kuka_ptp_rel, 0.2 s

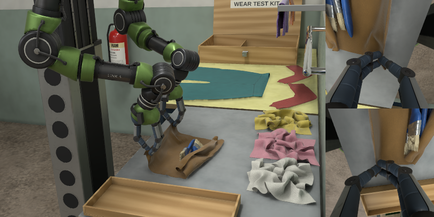R joints -25 -26 103 15 -108 27, 207 -136 869, 9 0 -100, 100 -1 9, 0, tips 0 -6 145, 12 4 146, -12 4 147. L joints -33 -23 101 19 -107 34, 210 104 868, 9 0 -100, -100 1 -9, 0, tips 0 7 145, 12 -5 147, -12 -4 147. Torso joints 824. Base. Camera 628 -1185 1405, -32 89 -34, 95 32 -5

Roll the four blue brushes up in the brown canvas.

R: PTP_REL {A1 -0.24, A2 0.29, A3 -2.33, A4 0.61, A5 0.84, A6 -0.17}
L: PTP_REL {A1 -0.21, A2 0.30, A3 -2.15, A4 0.73, A5 0.67, A6 -0.20}
